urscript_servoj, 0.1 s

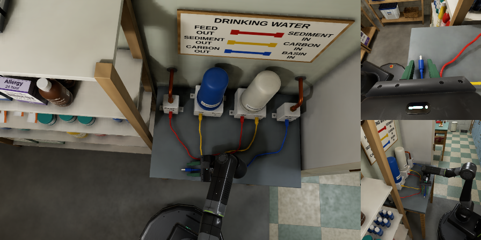R joints -12 21 77 48 98 -107, 427 199 29, -37 67 -64, 87 49 0, 34. Torso joints 175. Base. Camera 339 200 1295, 20 11 -97, 48 -87 0
servoj([-0.2040, 0.3630, 1.3356, 0.8393, 1.7183, -1.8648])
rq_move(176)
set_torso([0.175])
set_base([0.000, 0.000, 0.0000])

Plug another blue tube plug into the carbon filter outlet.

servoj([-0.2109, 0.3709, 1.3551, 0.8364, 1.6937, -1.8800])
set_base([0.000, 0.000, -0.0002])
